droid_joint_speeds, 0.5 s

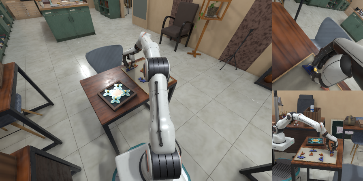R joints 19 47 53 14 72 -86, 819 -129 51, 0 0 -100, 81 58 0, 20, tips 21 46 177, 34 87 178, 9 87 178, -14 57 93, -31 56 84. Torso joints 295. Base. Camera 17 126 612, 64 -26 -73, -37 -93 0

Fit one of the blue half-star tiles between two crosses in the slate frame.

[0.00, 0.00, 0.02, 0.02, -0.03, -0.01, 0.90, 0.000, 0.009, 0.000, 0.000, -0.005, 0.002, 0.000, -0.009, 0.000, 0.000, 0.000, 0.000, 0.000, 0.000, 0.000, 0.000, 0.000, 0.000, 0.000]
